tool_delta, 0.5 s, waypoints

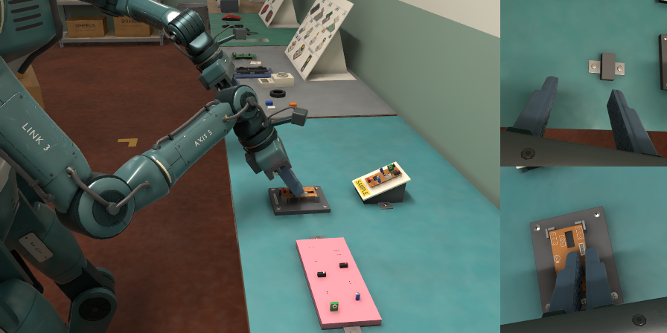R 92 449 772, 55 83 6, 10 1 -99, 6. L -9 360 987, 59 81 -3, -4 -1 -100, 50. Base. Camera 494, 0 46 89, 100 -1 0

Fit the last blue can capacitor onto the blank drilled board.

R508503490500500500514 L500500500500500499500 B500500500
